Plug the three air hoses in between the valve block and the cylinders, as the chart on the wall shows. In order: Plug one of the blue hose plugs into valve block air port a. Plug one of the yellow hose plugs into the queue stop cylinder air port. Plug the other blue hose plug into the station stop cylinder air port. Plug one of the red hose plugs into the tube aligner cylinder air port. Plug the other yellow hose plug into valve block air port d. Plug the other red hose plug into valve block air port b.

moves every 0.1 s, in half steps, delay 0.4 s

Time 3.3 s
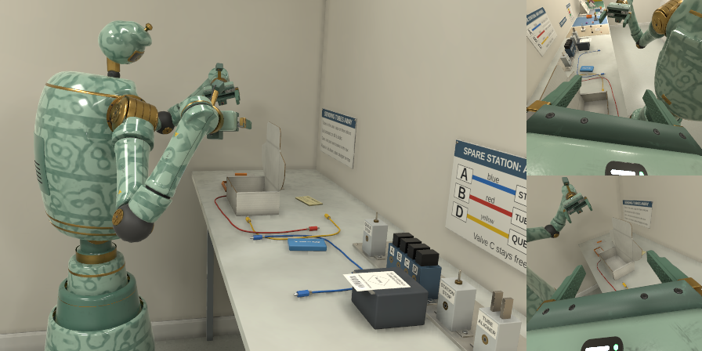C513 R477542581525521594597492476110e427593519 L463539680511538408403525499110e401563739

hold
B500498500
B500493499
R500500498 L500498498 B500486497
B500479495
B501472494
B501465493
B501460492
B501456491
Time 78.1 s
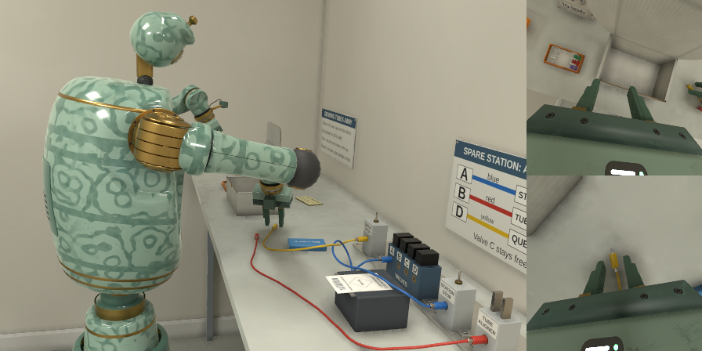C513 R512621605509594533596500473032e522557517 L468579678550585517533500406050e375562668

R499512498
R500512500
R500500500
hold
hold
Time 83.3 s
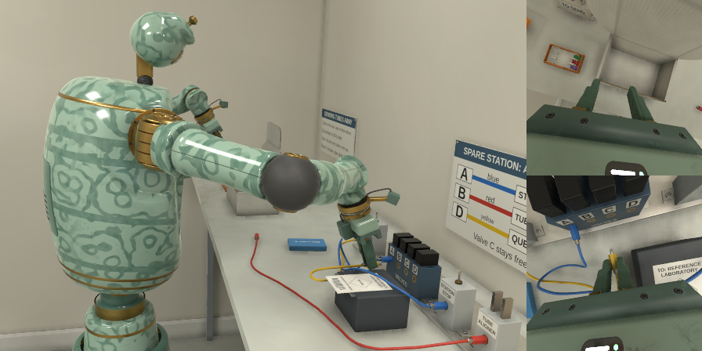C513 R564608504534594507520500402011e511546437 L468579678550585517533500406050e375562668

R524506473
R518502465
R515502467
R515500469498500499500
R514500473
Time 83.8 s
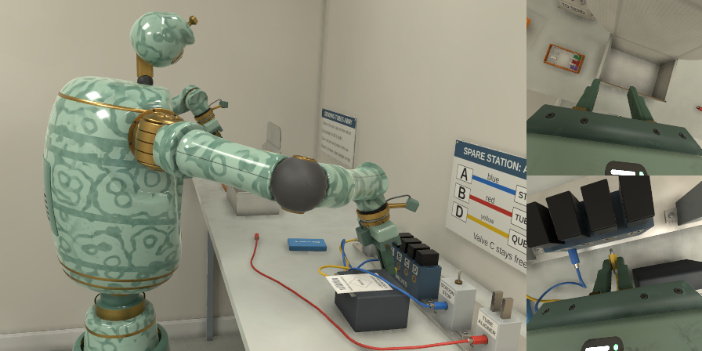C513 R575612503533594507520500402011e515548442 L468579678550585517533500406050e375562668

R514498487
R518498496e506494508
R518500501e511494513
R517498505
hold
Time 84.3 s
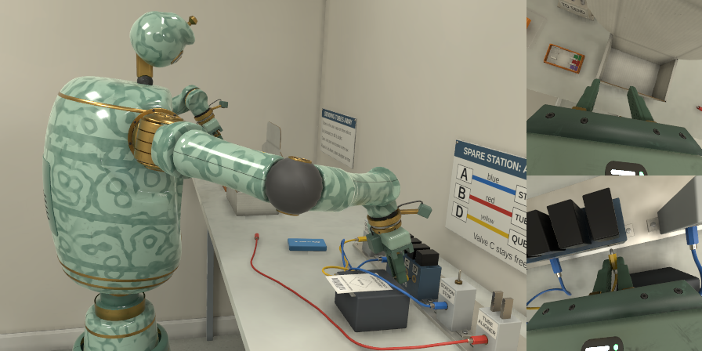C513 R578612496533594507520500402011e513547440 L468579678550585517533500406050e375562668

hold
R512498501
hold
hold
R519500505
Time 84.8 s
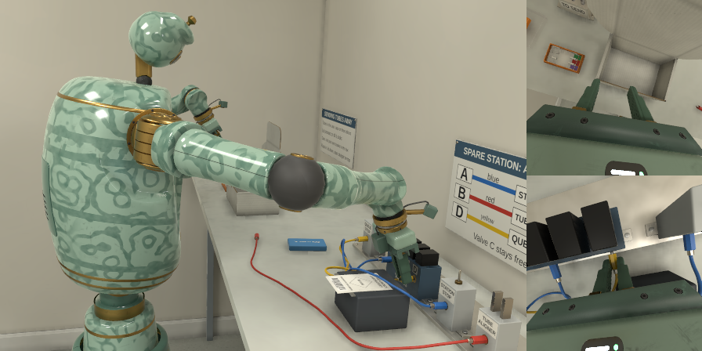C513 R581612496532595506519500402011e514547442 L468579678550585517533500406050e375562668

R525500507
R530500506
R533500507
R531500506
hold
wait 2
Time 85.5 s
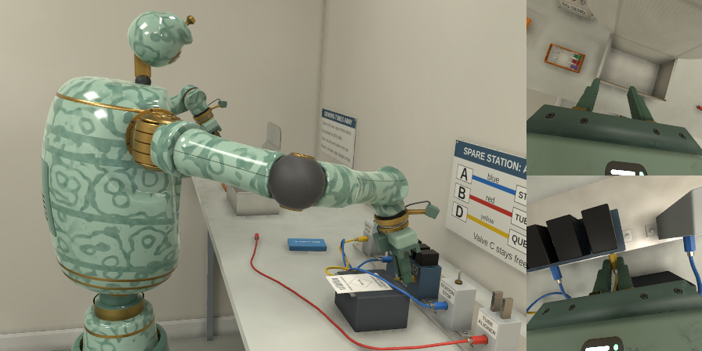C513 R582612496531595506519500402011e515547443 L467579678550585517533500406050e375562668

R510498503
R498498499
R494498500
R496498501
hold
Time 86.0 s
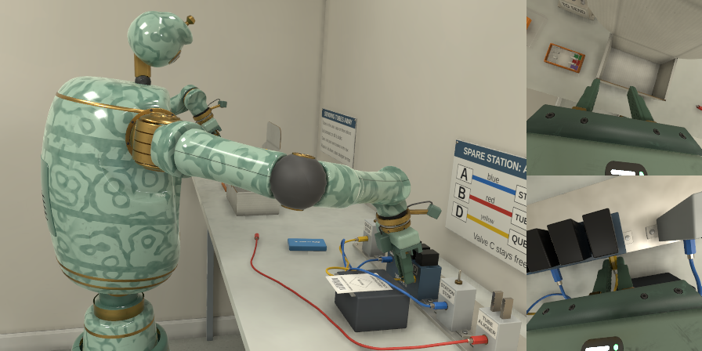C513 R582612496531595506520500402011e516547444 L467579678550585517533500406050e375562668

hold
R498498499500500500500 B500500500
hold
hold
hold
R498498499500500500521
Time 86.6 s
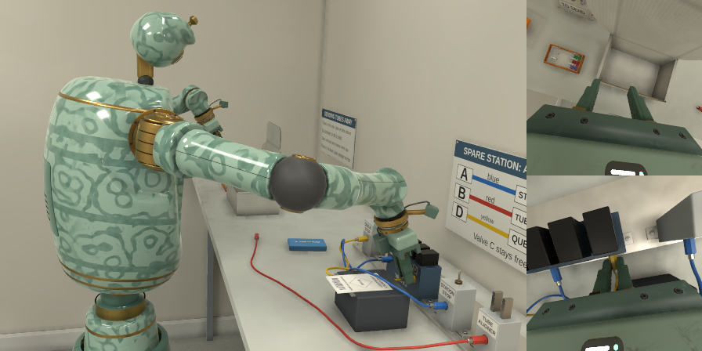C513 R582613496534594506520499402011e514547441 L468579678549585517534500406050e375562668

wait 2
R500500500
R500498500
R490476499500498500500
R478446498500496500500
R457424507502490501500
R436416522502482501500
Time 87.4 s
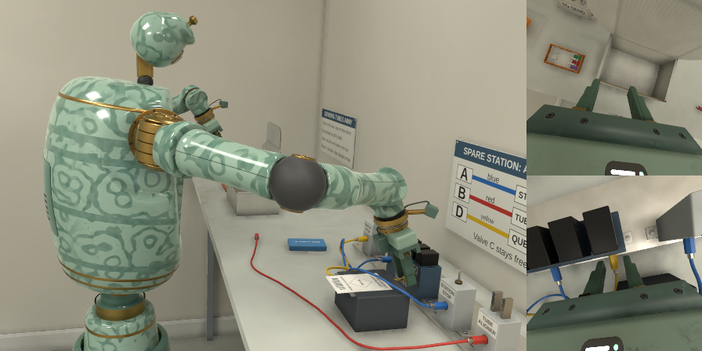C513 R582612496534594506519499402032e514547441 L468579678550585517534500406050e375562668

R423436548500472500500
R416464573500464500500
R414484589502460501500
R412492595502458501500
R412496596502458501500e528496536
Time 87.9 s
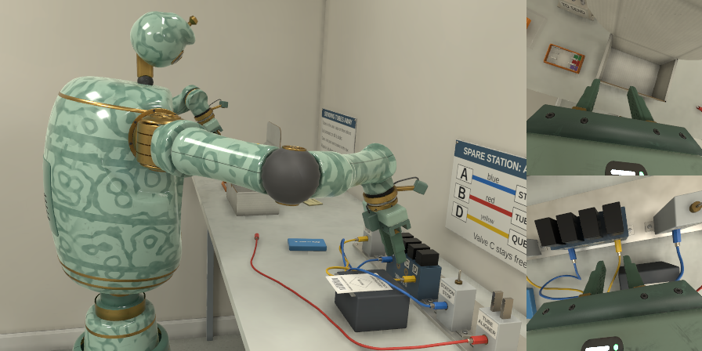C513 R573598498533594510527500404032e510542436 L468579678550585517534500406050e375562668

R412498596502458499500e530494541
R413502595502458499500
R412506596502458501500
R414510597502458501500
R415514593504458501500
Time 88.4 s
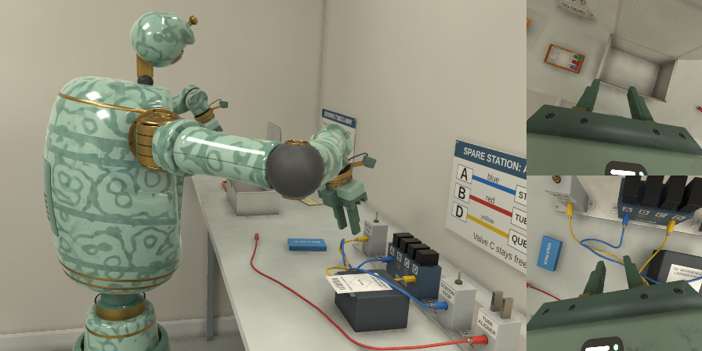C513 R551592521529593521560500420032e514540440 L468579678549585518534500406050e375562668

R415518593504456499500
R415520593504456499500
R417524592504458501500e522514595
R420528588504460501500
R430536576502464501500
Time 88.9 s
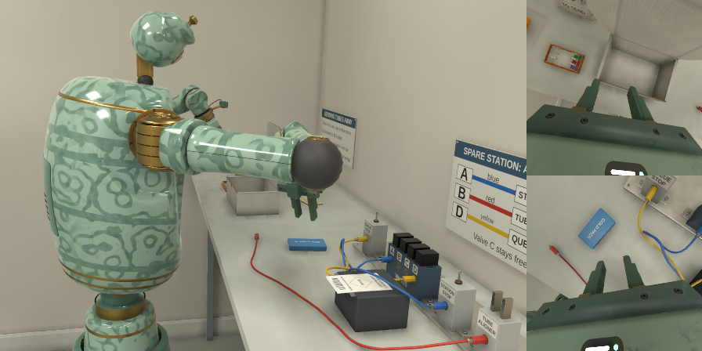C513 R528594547520593532586500448032e524542458 L468579678549585518534500406050e375562668

R444546562502472501500
R458556547502478501500
R470562535502484501500
R478558527502488501500
R487544519502492501500
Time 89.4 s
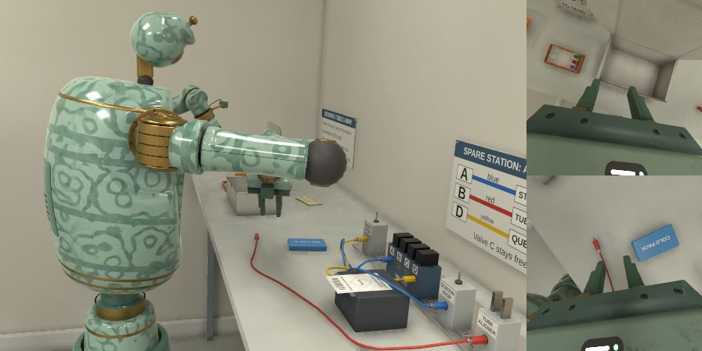C513 R507602571506592539599500484032e529547483 L468579678549585518534500406050e375562668

R493524511501494498500
hold
R500500500500500500500
hold
hold
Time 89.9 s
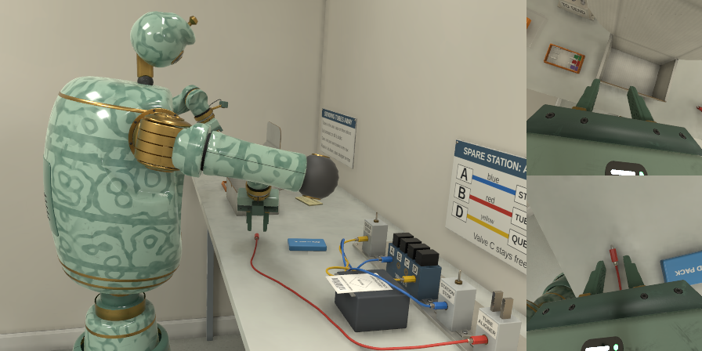C513 R499616581500592540600501498032e528557494 L468579678549585517534500406050e375562668

R500502500
R501506502500502500500
R501510504500504500500
R500510506
R501510504
